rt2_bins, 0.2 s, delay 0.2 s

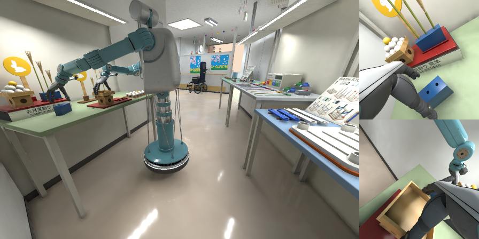R 504 36 854, 0 2 -100, 34 94 2, 96, tips 15 -20 119, 21 113 120, 4 111 123. L 702 243 839, 0 -1 -100, -99 -15 0, 95, tips 15 9 124, 21 -99 126, 4 -103 126. Base. Camera -155 1148 1036, 1 -93 -37, -100 -1 -1

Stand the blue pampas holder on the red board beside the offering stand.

0 128 127 125 128 128 128 0 128 128 128 128 128 128 128 128 128 128 128 128 128 128 128 1 128 128 128 128 128 128 128 128 128 128 128 128
